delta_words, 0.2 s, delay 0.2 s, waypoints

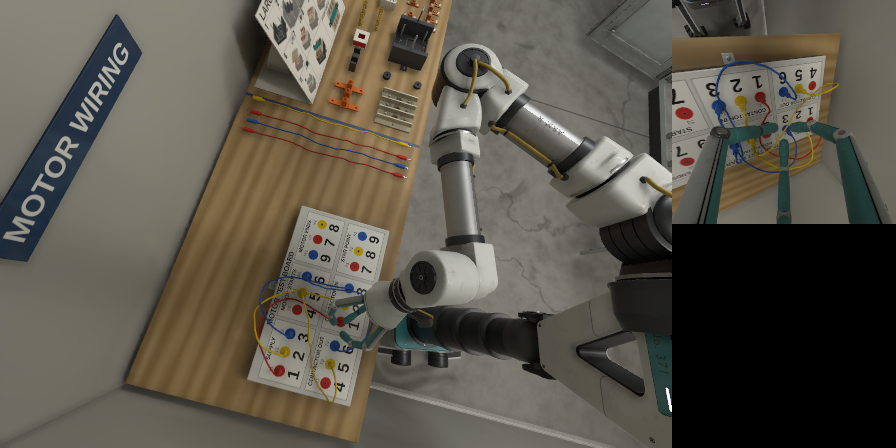R 94 679 -55, -38 88 -29, -69 -48 -54, 21, tips 0 -17 199, 14 8 200, -15 8 200. Base. Camera 847, 11 96 24, 99 -12 0

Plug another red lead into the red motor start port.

R right 35 down 6 away 117 tipaway 12 cw 12 tipright 20 open 1t500500500i500500500m500500500 B500500500
